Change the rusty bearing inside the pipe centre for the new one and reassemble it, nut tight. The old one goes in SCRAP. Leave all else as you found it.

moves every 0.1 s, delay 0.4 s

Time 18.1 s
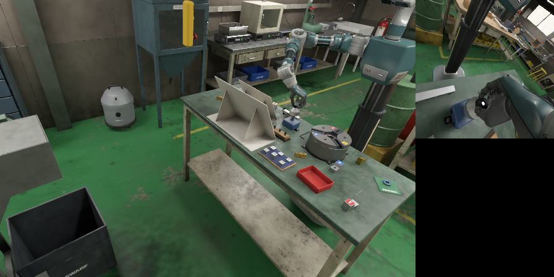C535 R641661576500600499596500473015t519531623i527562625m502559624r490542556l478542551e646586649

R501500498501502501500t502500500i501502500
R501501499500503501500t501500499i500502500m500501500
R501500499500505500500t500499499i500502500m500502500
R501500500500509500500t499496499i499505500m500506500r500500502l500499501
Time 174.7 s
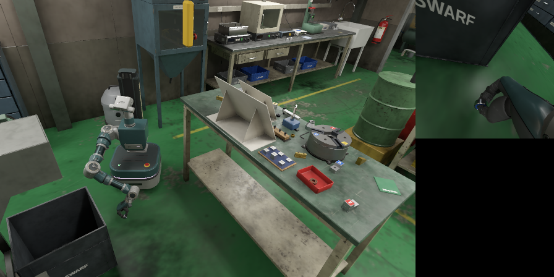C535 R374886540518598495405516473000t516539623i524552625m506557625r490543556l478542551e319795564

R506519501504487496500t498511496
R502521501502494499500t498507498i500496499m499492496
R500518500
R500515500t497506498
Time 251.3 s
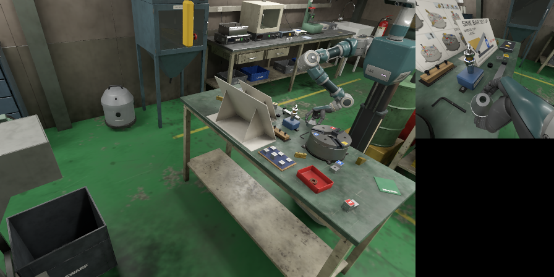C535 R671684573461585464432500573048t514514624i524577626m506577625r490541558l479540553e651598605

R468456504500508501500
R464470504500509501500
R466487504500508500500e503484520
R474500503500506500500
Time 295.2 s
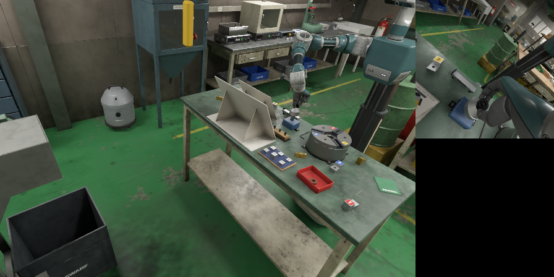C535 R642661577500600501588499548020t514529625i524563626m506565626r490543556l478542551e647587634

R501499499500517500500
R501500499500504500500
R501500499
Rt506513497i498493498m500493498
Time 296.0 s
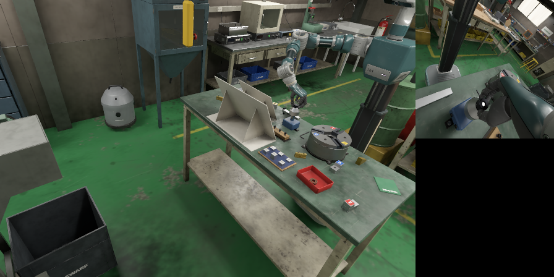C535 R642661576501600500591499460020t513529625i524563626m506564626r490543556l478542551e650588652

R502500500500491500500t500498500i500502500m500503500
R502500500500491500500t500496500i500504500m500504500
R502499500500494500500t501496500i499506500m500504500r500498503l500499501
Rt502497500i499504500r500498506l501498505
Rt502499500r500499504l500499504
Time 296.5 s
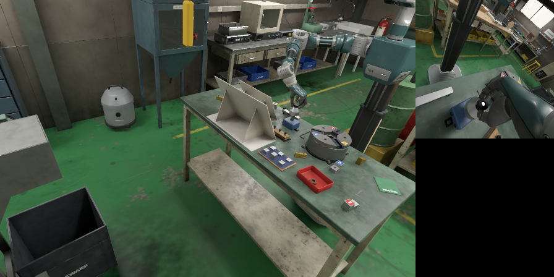C535 R642661576501600500594499466025t512526625i525565626m506566626r490543556l478542551e650588650

Rr500500502l501499506
Rt501504500i500496500m500497500r500500505l500499505
Rt501507500i500493500m500494500
Ri500493500
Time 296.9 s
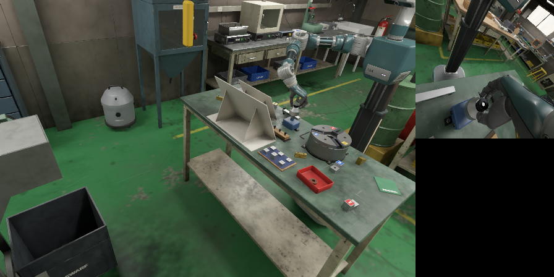C535 R642661576501600500596499473034t514522625i524571626m507571626r490541560l479540554e649588649

Rt500506500i500493500m500494500
Rt500501499i500498499m500499499
R501500499t501513496i499493497m499494497r500500499l501500499
Rt503526490i498487495m499488494r500500497l501500497
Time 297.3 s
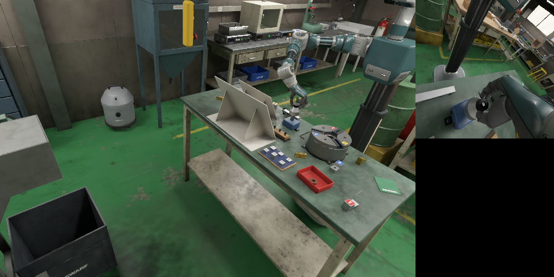C535 R642661577501600500596499473025t515527625i524566626m507567626r490541565l478539559e649588649

R501499499500510500500t504537484i497481493m499483492
R501499499501522500500r500500497l501500497
R502499499500529501500t504534485r500500497
R501499499500530501500t507534485l501501498
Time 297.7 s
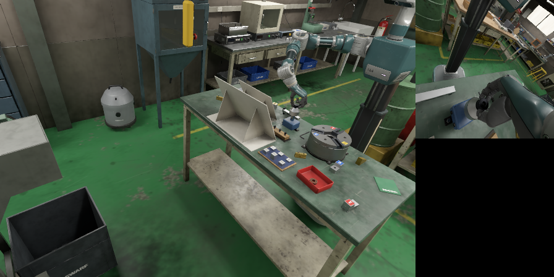C535 R642661577501600500596499473020t515529624i524564625m506564625r490541564l479539558e649588649

R501499498500531501500r500500497l500500498
R500499497500531501500t513534485m499482492l500500498
R500499497500531501500
R500499498500531501500t516534485i496485494r500501498l500501498
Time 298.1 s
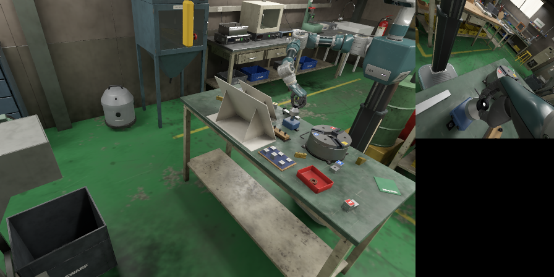C535 R642661577501600500580499440018t509530623i524561625m506565625r490540561l479539555e652588658

R500499498500532501500e510490519
R500499498500531501500t519534485
R502498500500521500500t519534485i496482493m500487494r499501499l500501499
R505498500500509500500i496480492m501491496
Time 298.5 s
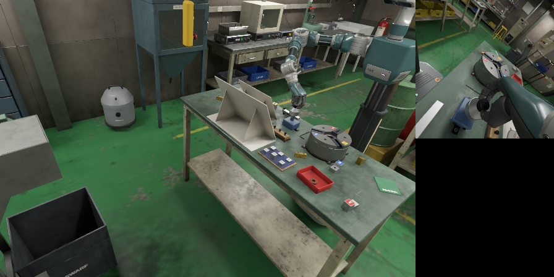C535 R642661577501600500547499412017t505531623i525560625m505564625r490541558l479540553e656586667

hold
Rt519532485i497479491m500492496r500501499l500501500
R506498500t517528488i497481493m500493497
Rt508512497i498492498m500497499
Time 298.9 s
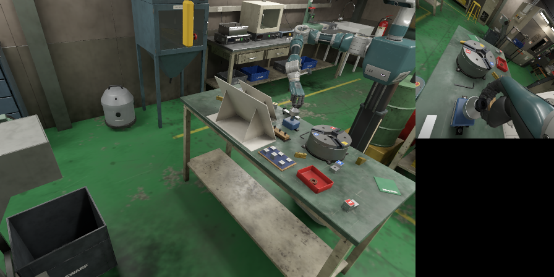C535 R640661576500600499518499402013t507533623i524563626m505558623r490542557l478541551e659583671

R506498500501499500500t499500500i499500500m500501500r500499500l500499500
R506499500501498500500t500499500i499501500
R505498500501497500500t501499500i499501500m500501500
R504490500500497500500t502499500i500502500m500502500
R504480500500497500500t503496500i500504500m500504500r500500501
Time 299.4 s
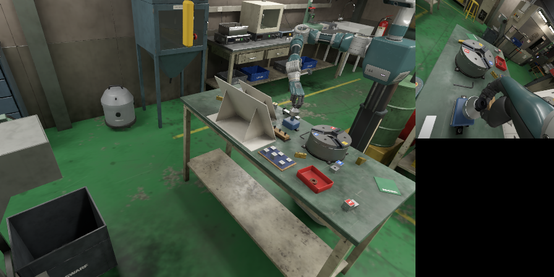C535 R641661576500600499518499402015t507532623i524564626m506559624r490542556l478542551e659583672

R507468502499494506500t506490500i500509499m500511500r500499504l501498502
R510460504497489513500t506485501i500513500m501517501r500499503l501499505
R515458506495483519500t505489501i500509500m501513501r500499506l501499504
R517462508495479523500
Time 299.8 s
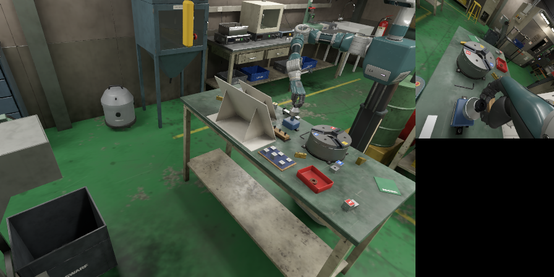C535 R642657576500600499521499402022t507528623i523567626m506563624r490541556l478541551e659582672

R517466508495479523500t502499500r500500504l500500502
R516470507495481521500r500500502
R513476506495485517500r500500502l500500502
R510483504496489513500r500500502
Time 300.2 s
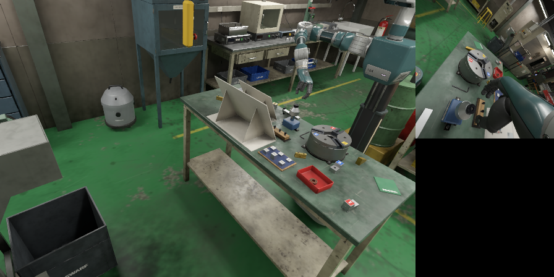C535 R646640579476596490543501410049t514515624i523579626m507579625r490540563l478539556e666579682

R506490501498494507500l501500502
hold
hold
hold
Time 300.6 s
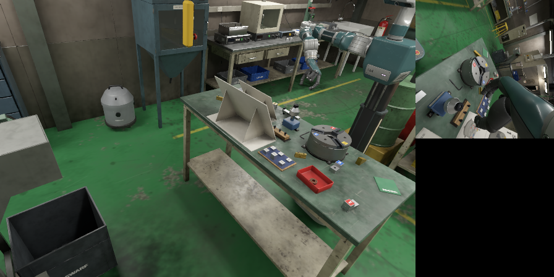C535 R650629582455586475561508421050t515515624i523579626m507579625r490540565l478539558e674579689

hold
R502500500
R502500500
R502500500
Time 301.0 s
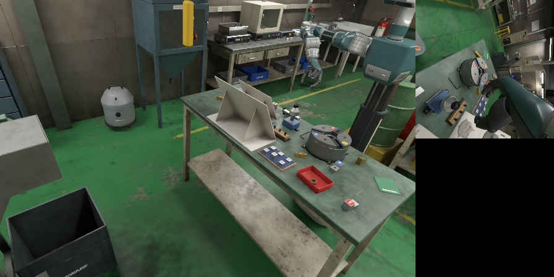C535 R650628581454585474562509422050t515515624i523579626m507579625r490540566l479539559e674579690

hold
hold
hold
hold
hold
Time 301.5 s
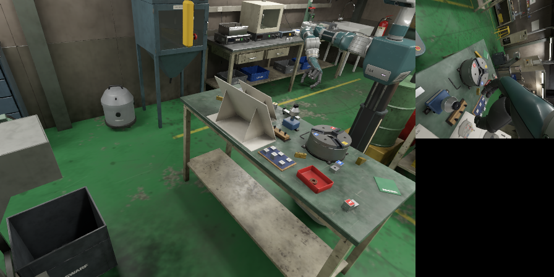C535 R651628582454585474562509422050t515515624i523579626m507579625r490540566l479539559e674580690

hold
hold
hold
hold
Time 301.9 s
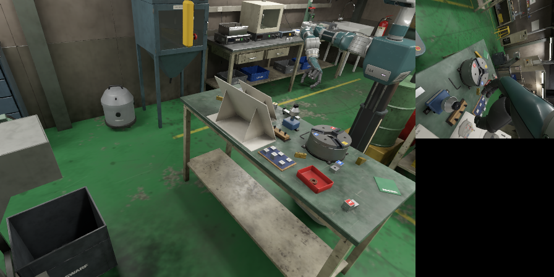C535 R651628582454585474562509422050t515515624i523579626m507579625r490540566l479539559e674580690

hold
hold
hold
hold
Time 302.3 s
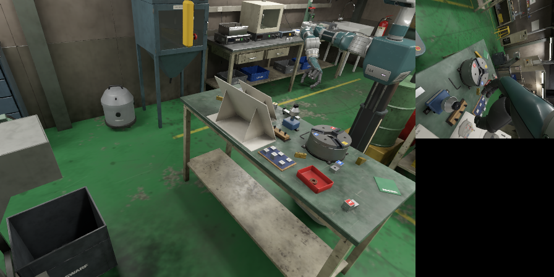C535 R651628582454585474562509422050t515515624i523579626m507579625r490540566l479539559e674580690

done
